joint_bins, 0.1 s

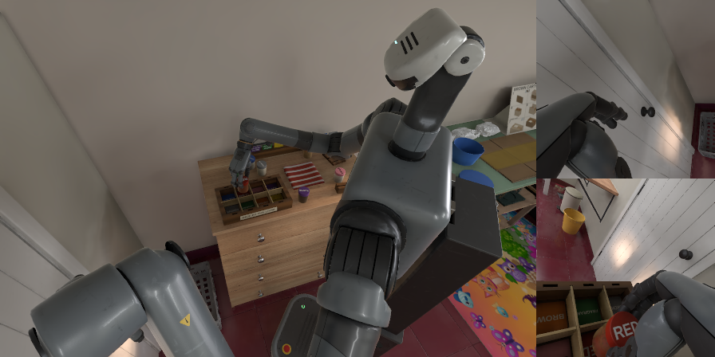R joints 22 29 -17 90 70 -88 -65, 535 -174 116, -2 0 -100, -1 100 1, 41, tips 17 17 123, 26 74 125, 6 75 124, -13 42 57. L joints -11 60 49 133 76 -101 17, 397 457 457, 0 0 -100, -100 0 0, 96, tips 17 13 122, 29 -106 123, 6 -107 125, -18 -107 121. Torso joints 927. Base. Camera 116 473 920, 30 -63 -72, -89 -45 2

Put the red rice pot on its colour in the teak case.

128 127 126 123 127 131 125 69 128 128 128 128 128 128 128 128 128 128 128 128 128 128 128 128 128 128 128 255 128 128 128 128 128 128 128 128 128 128 128 128 128 128 128 128
